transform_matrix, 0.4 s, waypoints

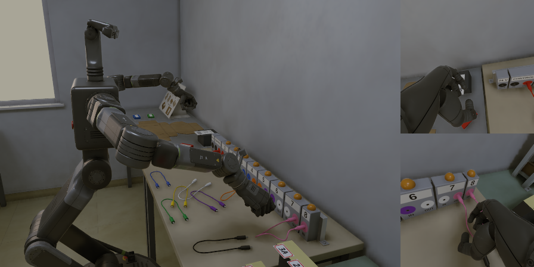R 492 -505 78, 25 29 -92, 66 -75 -6, 12, tips 18 28 106, 17 67 108, 6 43 74, -10 40 66, -22 39 59. L 505 359 233, 11 -30 -95, -94 -34 0, 13, tips 17 -27 107, 18 -67 108, 6 -43 74, -10 -41 66, -22 -39 59. Base. Camera -6 -1337 652, 31 90 -30, 95 -32 1
right matrix: 0.707 0.662 0.250 0.492 0.597 -0.748 0.289 -0.505 0.378 -0.055 -0.924 0.078; gripper: 0.012; thumb: 0.018 0.028 0.106; index: 0.017 0.067 0.108; middle: 0.006 0.043 0.074; ring: -0.010 0.040 0.066; little: -0.022 0.039 0.059
left matrix: 0.324 -0.940 0.106 0.505 -0.891 -0.341 -0.300 0.359 0.318 0.003 -0.948 0.233; gripper: 0.013; thumb: 0.017 -0.027 0.107; index: 0.018 -0.067 0.108; middle: 0.006 -0.043 0.074; ring: -0.010 -0.041 0.066; little: -0.022 -0.039 0.059
base: 0.000 0.000 0.000

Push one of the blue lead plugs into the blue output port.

right matrix: 0.284 0.957 0.065 0.449 0.873 -0.286 0.395 -0.440 0.396 -0.055 -0.917 0.083; index: 0.017 0.066 0.108; ring: -0.010 0.040 0.065; little: -0.021 0.040 0.059
left matrix: 0.324 -0.940 0.107 0.505 -0.891 -0.341 -0.300 0.359 0.318 0.002 -0.948 0.233; index: 0.017 -0.067 0.108; ring: -0.010 -0.041 0.065; little: -0.021 -0.039 0.058
